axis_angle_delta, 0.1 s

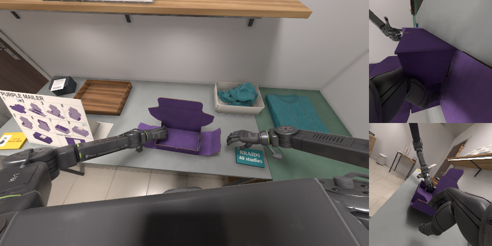R 320 -263 110, -1 42 -91, 41 83 38, 44, tips 13 11 105, 18 68 105, 4 67 105, -10 69 102, -23 70 92. L 481 80 20, 71 -19 -67, 21 98 -5, 0, tips 11 -26 103, 17 -37 104, 6 -36 104, -10 -40 101, -22 -40 91. Base. Head -6 57. Camera 120 -8 662, 54 -5 -84, -10 -100 0

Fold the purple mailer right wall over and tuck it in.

right position: 0.3 0.6 -2.5; rotation: 0.54 -0.55 0.64 0.4; thumb: 0.0 0.0 0.0; index: 0.0 0.0 0.0; middle: 0.0 0.0 0.0; ring: 0.0 0.0 0.0; little: 0.0 0.1 0.0
left position: 0.0 0.1 -0.3; rotation: -0.47 -0.84 -0.28 0.2; thumb: 0.4 -2.2 -0.8; index: -0.1 1.3 -0.7; middle: -0.1 0.4 -0.3; ring: 0.0 0.0 0.0; little: 0.0 0.0 0.0
